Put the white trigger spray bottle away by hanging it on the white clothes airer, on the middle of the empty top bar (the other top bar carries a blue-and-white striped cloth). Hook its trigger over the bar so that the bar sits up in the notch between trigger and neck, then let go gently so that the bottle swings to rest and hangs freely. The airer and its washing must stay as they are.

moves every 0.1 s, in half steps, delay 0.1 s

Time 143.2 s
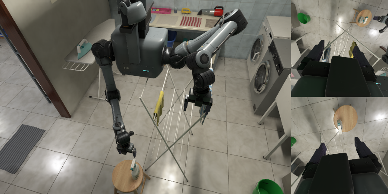C547 R457795389500600500403500525094e431741476 L556683394500600500403500525094e597602457

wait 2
R498500501 B500500501
R496500501 B500500503
R494500500500502500500 B500499504
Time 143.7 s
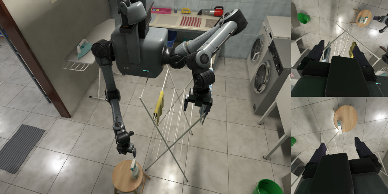C547 R457795390500600500403500524094e431741476 L556683394500600500403500524094e597602458

R494500500 B500499505
R492500501500502500500 B499499506
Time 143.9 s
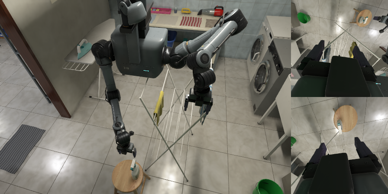C547 R456795389500600500403500524094e430741476 L556683395500600500403500524094e597602459

R492500502500504500500 B499499507
R490500503500504500500 B499499508
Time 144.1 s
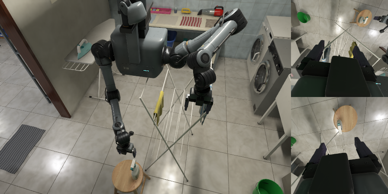C547 R457795390500600500403500525094e430741476 L558683396500600500403500523094e597602460

R486500502500504500500 B500499509
R486500502500504500500 B500499510
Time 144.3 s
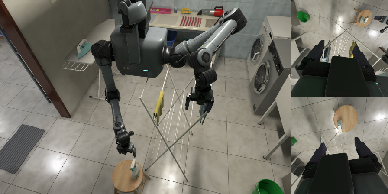C547 R457795390500600500403500525094e430741476 L559683397500600500402500521094e598602462

R484500503500504500500 B499498511
R482500503500506500500 B499498512
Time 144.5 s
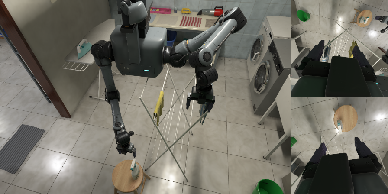C547 R457795389500600500403500525094e430742476 L560683399500600500402500520094e598602464

R480500504500506500500 B499498514
R482500501500506500500 B499498515
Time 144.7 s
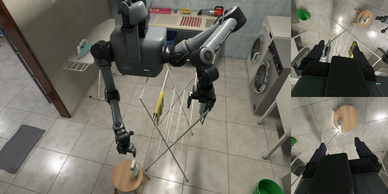C547 R456795390500600500403500525094e429742476 L562683401500600500402500518094e598602467

R480500503500506500500 B499498515
R478500503500506500500 B499498516
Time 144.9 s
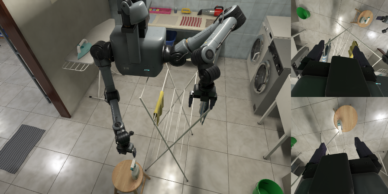C547 R457795390500600500403500525094e429742476 L564683402500600500401500516094e599602470

R478500503500506500500 B499497517
R476500503500508500500 B499497518
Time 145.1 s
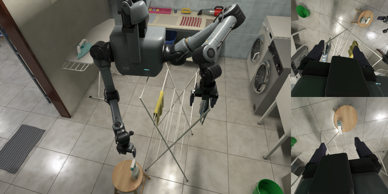C547 R457795389500600500403500525094e428743475 L566683405500600500401500513094e599602473

R473500506500508500500 B499497519
R474500505500508500500 B499497520
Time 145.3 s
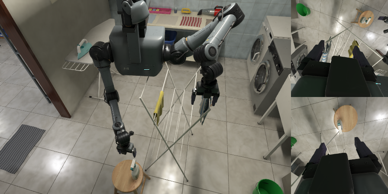C547 R456795390500600500403500525094e427743475 L568683408500600500401500511094e599602477

R474502505500508500500 B499497520
R470500503500508500500 B499497521
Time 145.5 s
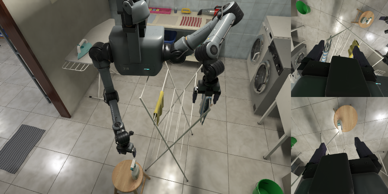C547 R456795390500600500403500525094e427744475 L570683411500600500400500507094e599602481

R470500504500508500500 B498497521
R472500506500508502500 B498497522
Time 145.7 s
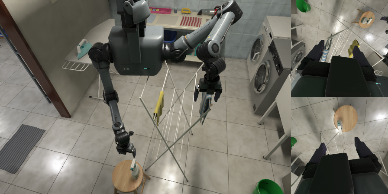C547 R456795389500600500403500525094e426744475 L572683414500600500400500504094e600602485

R470500505500510502500 B499497523
R468500503500510500500 B499497523
